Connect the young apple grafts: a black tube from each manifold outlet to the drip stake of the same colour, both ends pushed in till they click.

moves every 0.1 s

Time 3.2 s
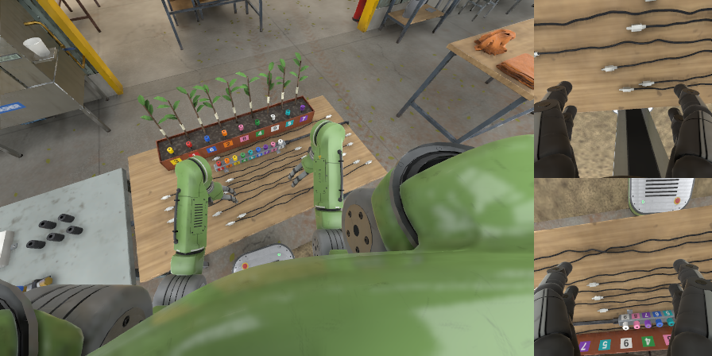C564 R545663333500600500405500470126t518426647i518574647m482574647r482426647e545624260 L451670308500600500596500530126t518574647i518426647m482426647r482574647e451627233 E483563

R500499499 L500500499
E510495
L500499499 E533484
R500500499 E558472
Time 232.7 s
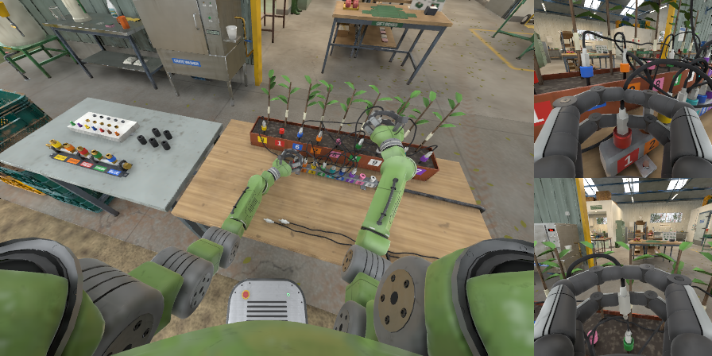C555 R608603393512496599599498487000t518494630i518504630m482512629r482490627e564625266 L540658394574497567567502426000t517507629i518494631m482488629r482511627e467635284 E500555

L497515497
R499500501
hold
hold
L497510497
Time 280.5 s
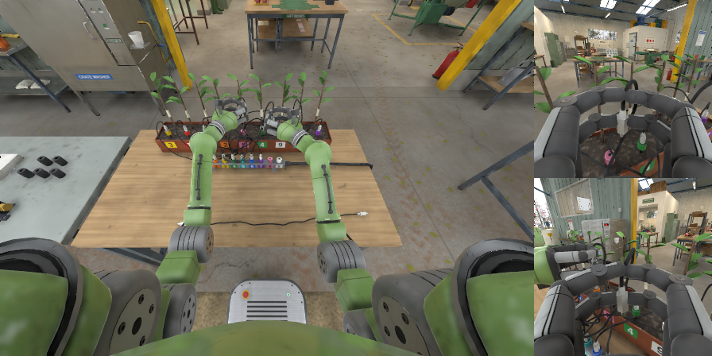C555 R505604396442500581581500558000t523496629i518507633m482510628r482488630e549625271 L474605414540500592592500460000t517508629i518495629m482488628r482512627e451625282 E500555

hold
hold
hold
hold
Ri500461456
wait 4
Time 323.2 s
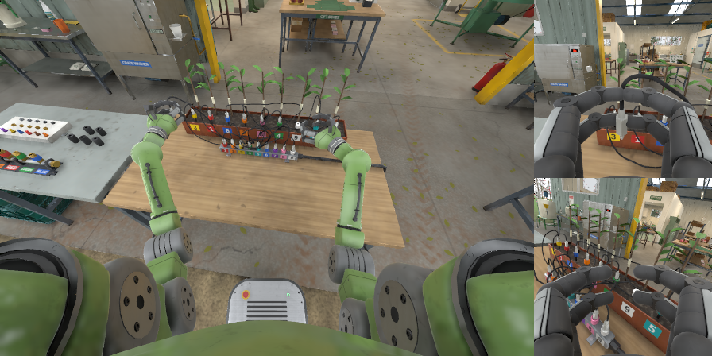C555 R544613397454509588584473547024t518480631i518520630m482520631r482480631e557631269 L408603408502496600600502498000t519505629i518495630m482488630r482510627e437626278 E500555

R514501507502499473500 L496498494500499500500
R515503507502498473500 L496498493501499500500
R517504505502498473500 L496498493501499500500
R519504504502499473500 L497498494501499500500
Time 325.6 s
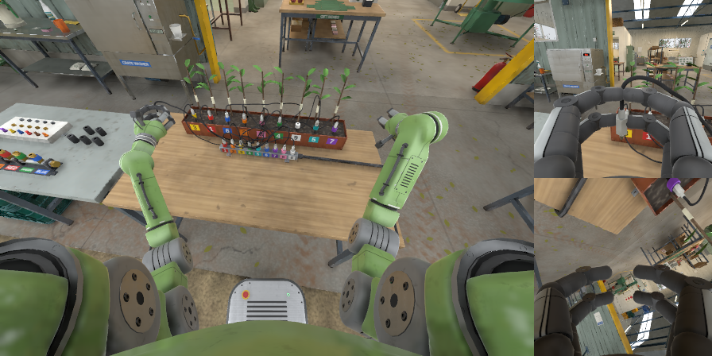C555 R620610384535557574435459564024t518480631i518520630m482520631r482480631e571620282 L400601399495493600600503505000t519506629i518495630m482488630r482510627e437628271 E500555

Re502503504 Le500503502
R499500499500500500500
hold
hold
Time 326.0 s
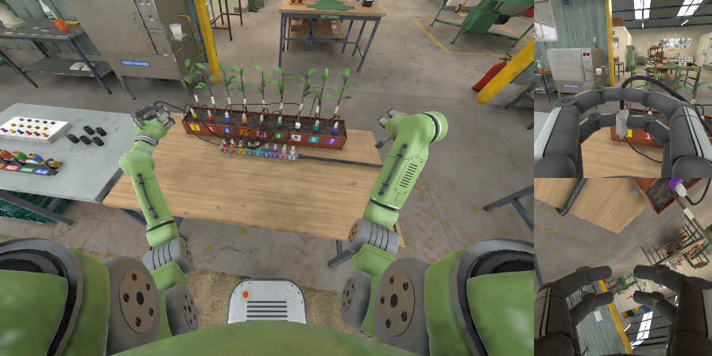C555 R620610383536557574435459564024t518480631i518520630m482520631r482480631e571621282 L400601399495493600600503505000t519506629i518495630m482488630r482510627e437629271 E500555

R500499499
hold
B500500499
B500500497
B500500494
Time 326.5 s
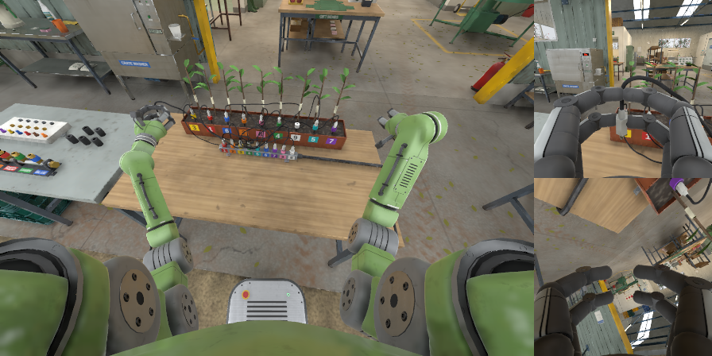C555 R620610384536557574435459564024t518480631i518520630m482520631r482480631e571620282 L400601399495493600600503505000t519505629i518495631m482488630r482510627e437629271 E500555

B500500492
B500500490
B500500488
B500500486
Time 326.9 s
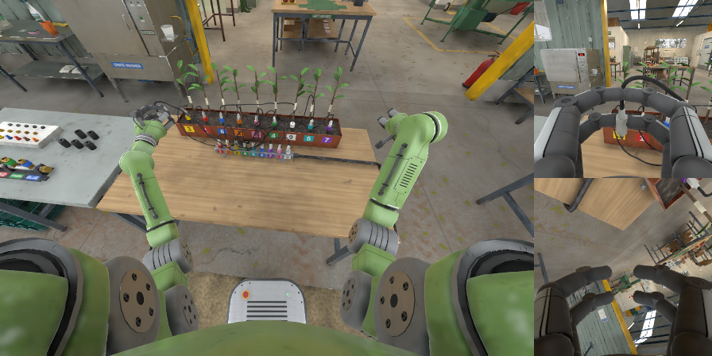C555 R620610384536557574435459564024t518480631i518520630m482520631r482480631e571620282 L400601399495493600600503505000t519505629i518495631m482488630r482510627e437629271 E500555

B500500485
B500500484
B500500483
L500499499 B500500482
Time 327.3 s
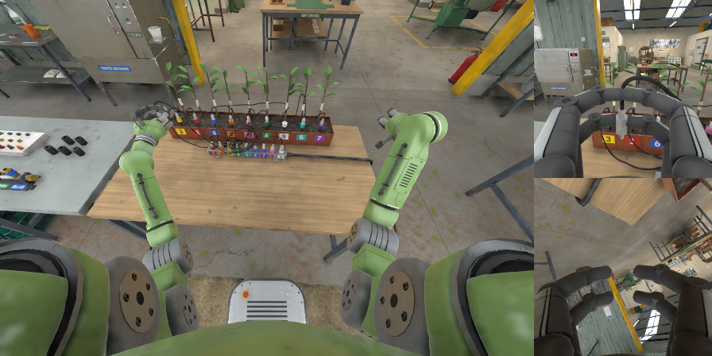C555 R620610384536557574435459564024t518480631i518520630m482520631r482480631e570620283 L400601399495493600600503505000t519505629i518495631m482488630r482510627e437629271 E500555

B500500482
B500500482
B500500483
B500500484
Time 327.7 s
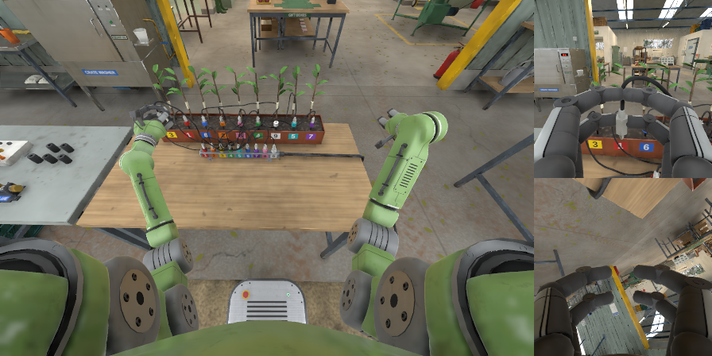C555 R620610384536557574435459564024t518480631i518520630m482520631r482480631e570620283 L400601399495493600600503505000t519505629i518495631m482488630r482510627e437629271 E500555

B500500485
B500500486
R500499499 B500500487
B500500489
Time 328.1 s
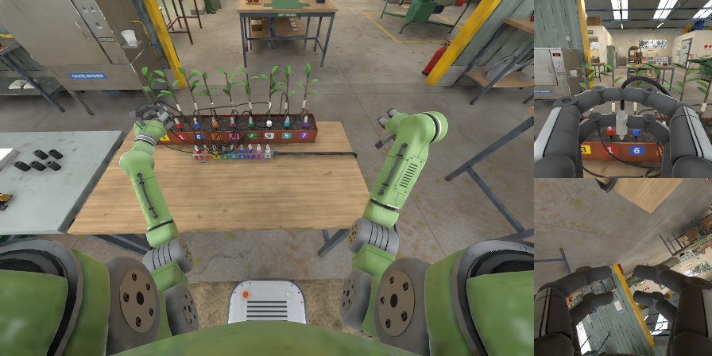C555 R620610384536557574435459564024t518480631i518520630m482520631r482480631e570620282 L400601399495493600600503505000t519506629i518494631m482488630r482510627e437629271 E500555

B500500492
B499500494
hold
hold
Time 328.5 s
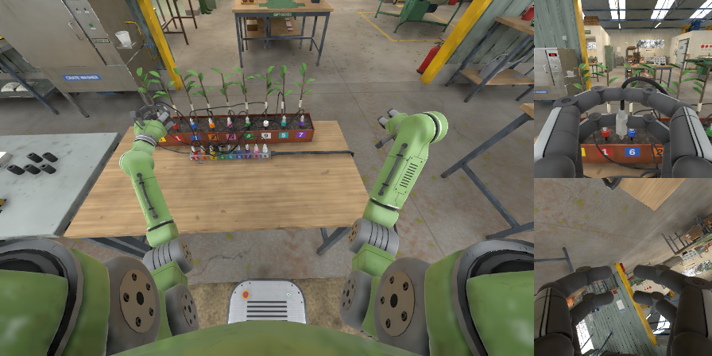C555 R620610384536557574435459564024t518480631i518520630m482520631r482480631e571620282 L400601399495493600600503505000t519506629i518494631m482488630r482510627e437629271 E500555

B501500499
B501500496
Li500535462 B500500494
B500500492
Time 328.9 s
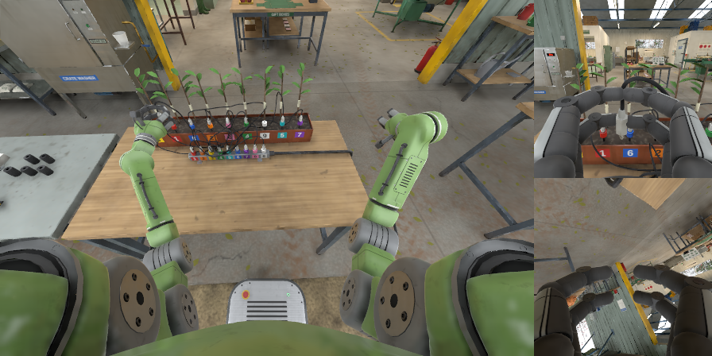C555 R620610384536557574435459564024t518480631i518520630m482520631r482480631e571620282 L400601399495493600600503505000t519506629i518494631m482488630r482510627e437629271 E500555

B500500490
B500500487
B499500486
B500500485
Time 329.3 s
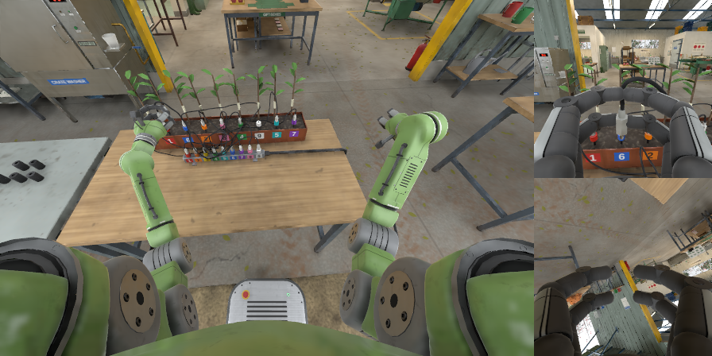C555 R620610384536557574435459564024t518480631i518520630m482520631r482480631e570620283 L400601399495493600600503505000t519506629i518494631m482488630r482510627e437629271 E500555

B500500484
B500500483
B500500482
B500500482
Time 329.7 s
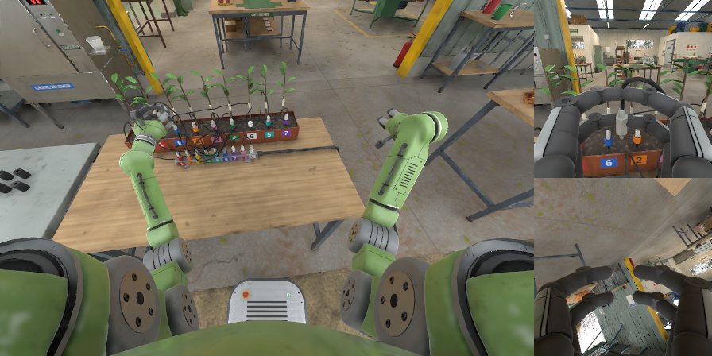C555 R620610384536557574435459564024t518480631i518520630m482520631r482480631e570620283 L400601399495493600600503505000t519506630i518494631m482488630r482510627e437629271 E500555

B500500482
B500500483
B500500484
B500500485
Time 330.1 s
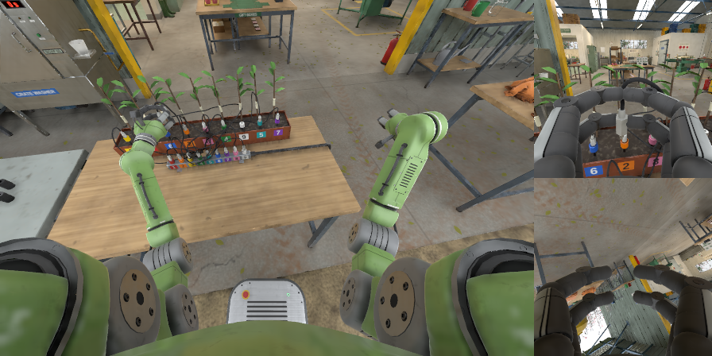C555 R620610384536557574435459564024t518480631i518520630m482520631r482480631e570620283 L400601399495493600600503505000t519506630i518494631m482488630r482510627e437629271 E500555

B500500486
B500501487
B500501489
B500500492
